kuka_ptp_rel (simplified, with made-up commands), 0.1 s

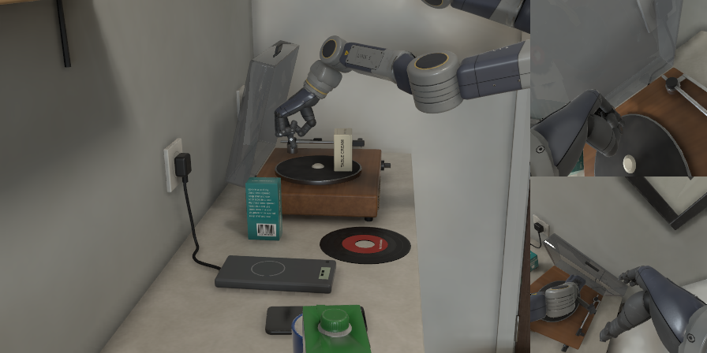R joints 21 111 -47 59 61 -107 31, 588 -148 474, 0 0 -100, 100 0 0, 96, tips 15 -12 123, 21 106 124, 4 106 125, -13 107 122, -28 104 102. L joints -11 80 -71 38 42 -68 50, 680 -73 121, -2 0 -100, -100 1 2, 0, tips 22 -45 80, 17 -48 125, 6 -44 75, -10 -40 66, -22 -39 60. Torso joints 580. Camera 448 1398 523, 19 -93 -31, -98 -19 -4

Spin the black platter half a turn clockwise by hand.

L: PTP_REL {A1 -0.49, A2 -0.75, A3 -0.01, A4 -1.13, A5 -0.41, A6 1.20, A7 0.00}
